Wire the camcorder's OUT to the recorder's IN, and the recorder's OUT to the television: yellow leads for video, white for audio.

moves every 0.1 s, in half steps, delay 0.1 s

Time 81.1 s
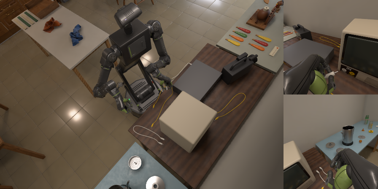C560 R442792387570571490486500401002t517534606i518559607m506543574r490540566l479539559e368816440 L507827440504582443400500493000t518464606i519444608m506455562r490457556l478459551e509832521

hold
hold
L499498504
hold
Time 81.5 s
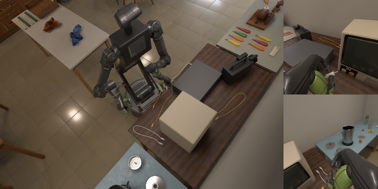C560 R442792387570571490486500401002t517534606i518559607m506543574r490540566l479539559e368816440 L507826440504582443400500493000t518464606i519444608m506455562r490457556l478459551e509832520

R501496504
hold
R501496504
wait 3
B500505504
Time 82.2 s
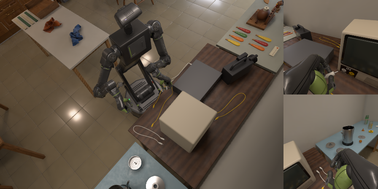C560 R442791387570571490486500401002t517534606i518559607m506543574r490540566l479539559e368816440 L507827440504582443400500493000t518464606i519444608m506455562r490457556l478459551e509832520

B500514510
B501526518
B501537525
B501545532
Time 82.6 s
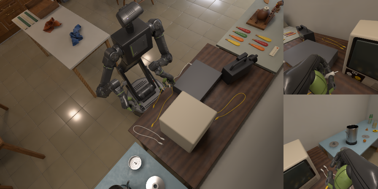C560 R457792393571571494491500400002t517534606i518559607m506543574r490540566l479539559e381815442 L520826449507582443401500488000t518464606i519444608m506455562r490457556l478459551e518832531

Lt503474480 B500553537
B500559542
B500562544
B500564546
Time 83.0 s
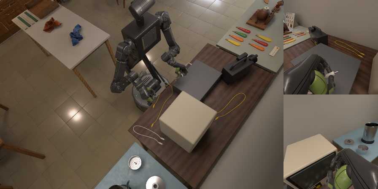C560 R495791413571571502503500400002t517534606i518559607m506543574r490540566l479539559e412816452 L550827476514582444403500476000t518464606i519444608m506455562r490457556l478459551e537832556

B499565546
B499564546
B500561543
B501556539
